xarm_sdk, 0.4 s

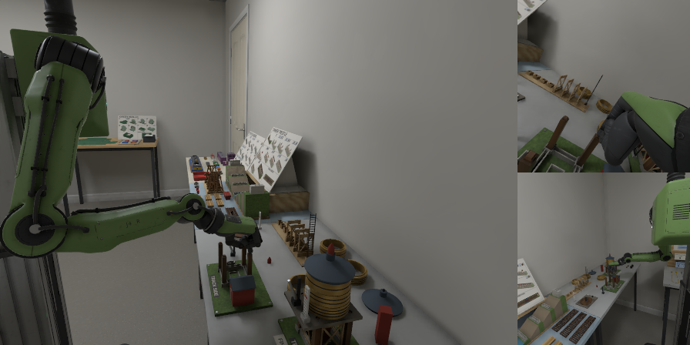R 440 -294 114, 34 1 -94, 92 -23 33, 0, tips 21 44 81, 17 47 124, 6 44 74, -10 40 66. Base. Camera 117 -920 524, 47 85 -26, 88 -48 3
arm.set_servo_cartesian([440.4, -294.4, 113.9, 160.7, -5.2, 77.9])
arm.set_gripper_position(0)
arm.move_thumb(21.4, 44.3, 80.7)
arm.move_index(17.2, 47.5, 124.4)
arm.move_middle(6.1, 43.8, 74.5)
arm.move_ring(-10.0, 39.8, 66.3)
base.move(0.0, 0.0, 0.0)

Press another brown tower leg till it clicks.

arm.set_servo_cartesian([436.5, -296.4, 99.0, 161.6, -5.0, 77.4])
arm.move_thumb(22.0, 44.7, 81.1)
arm.move_index(16.5, 48.8, 124.8)
arm.move_middle(6.0, 43.2, 75.0)
arm.move_ring(-9.9, 39.9, 66.2)
